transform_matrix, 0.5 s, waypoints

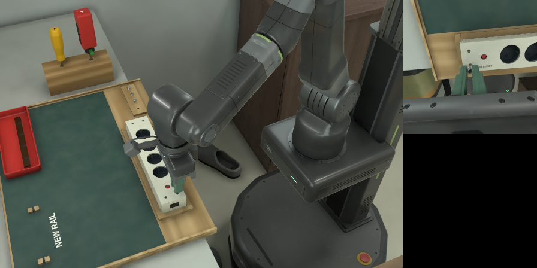R 536 87 88, -1 0 -100, -8 -100 0, 8. Camera 789 701 910, -32 -63 -71, -89 45 0
matrix: 0.997 -0.077 -0.006 0.536 -0.077 -0.997 0.001 0.087 -0.006 0.000 -1.000 0.088; gripper: 0.008

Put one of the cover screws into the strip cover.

matrix: 0.997 -0.077 -0.004 0.536 -0.077 -0.997 0.004 0.087 -0.005 -0.004 -1.000 0.080; gripper: 0.000
